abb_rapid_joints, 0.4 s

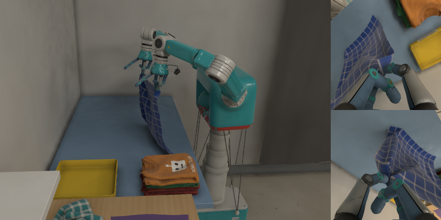R joints 124 27 -77 61 113 -99 -26, 487 3 351, 13 3 -99, 1 100 3, 0, tips 0 -3 120, -17 0 79, 0 9 123, -98 0 106. L joints 130 75 -95 99 120 -96 -32, 440 285 351, 12 2 -99, -18 98 0, 0, tips 0 3 119, -17 0 79, 0 -9 123, -98 0 106. Torso joints 354. Base. Camera 592 1574 786, -14 -91 -38, -99 13 4
T_ROB_R: MoveAbsJ [124.1,26.6,-77.2,61.2,112.8,-98.8,-25.8], vmax, fine, tool0;
T_ROB_R: g_MoveTo 0.0;
T_ROB_R: Set_thumb [0.0,-3.2,120.0];
T_ROB_R: Set_index [-17.3,0.0,78.9];
T_ROB_R: Set_middle [0.0,9.0,122.5];
T_ROB_R: Set_ring [-98.1,0.0,106.4];
T_ROB_L: MoveAbsJ [129.6,75.3,-95.2,98.5,119.9,-95.7,-31.8], vmax, fine, tool0;
T_ROB_L: g_MoveTo 0.0;
T_ROB_L: Set_thumb [0.0,2.6,119.4];
T_ROB_L: Set_index [-17.1,0.0,79.3];
T_ROB_L: Set_middle [0.0,-9.1,123.4];
T_ROB_L: Set_ring [-98.1,0.0,106.3];
Set_torso [354.4];
Set_base [0.0,0.0,0.0];

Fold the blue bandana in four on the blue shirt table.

T_ROB_R: MoveAbsJ [125.2,20.7,-79.2,48.8,110.6,-98.0,-19.8], vmax, fine, tool0;
T_ROB_R: g_MoveTo 0.2;
T_ROB_R: Set_thumb [0.0,0.1,118.0];
T_ROB_R: Set_index [-17.3,0.0,79.5];
T_ROB_R: Set_middle [0.0,0.8,118.2];
T_ROB_R: Set_ring [-97.8,0.0,106.4];
T_ROB_L: MoveAbsJ [129.1,73.6,-97.3,93.1,116.7,-93.8,-36.6], vmax, fine, tool0;
T_ROB_L: Set_thumb [0.0,0.3,118.3];
T_ROB_L: Set_index [-17.3,0.0,79.5];
T_ROB_L: Set_middle [0.0,-1.4,119.1];
T_ROB_L: Set_ring [-98.3,0.0,106.1];
Set_base [-0.2,0.0,0.0];
